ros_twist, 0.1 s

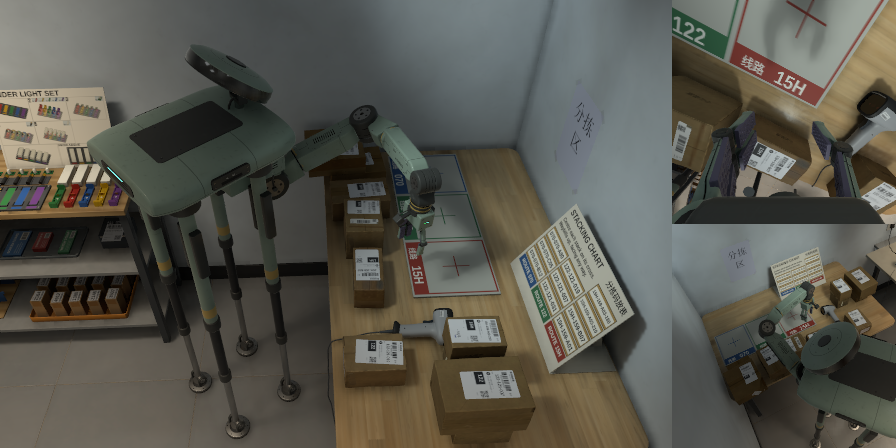R 414 -465 175, -3 6 -100, -23 -97 -6, 72. Base. Camera -596 -1236 1438, 49 54 -69, 74 -67 -1

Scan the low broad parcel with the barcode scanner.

twist: {linear: {x: -0.125, y: -0.181, z: -0.068}, angular: {x: -0.09, y: -0.02, z: -0.48}}
gripper: {position: 0.072}
cmd_vel: {linear: {x: 0.000, y: 0.000}, angular: {z: 0.00}}
